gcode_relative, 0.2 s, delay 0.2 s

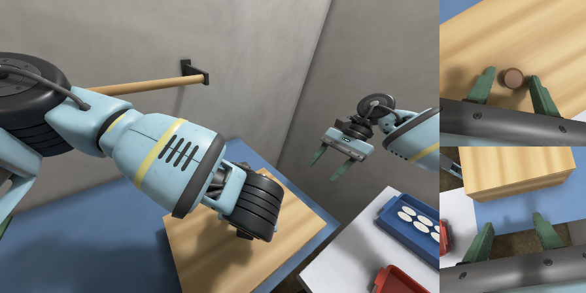R 531 -321 143, -27 47 -84, 86 50 1, 60. L 404 -63 100, 37 -8 -92, -22 -98 0, 52. Base. Head 0 38. Camera 214 0 482, 79 0 -61, 0 -100 0

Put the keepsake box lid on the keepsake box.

T2 G91 G1 X-5.8 Y1.7 Z14.0 A-0.1 B0.0 C0.1 S61.1
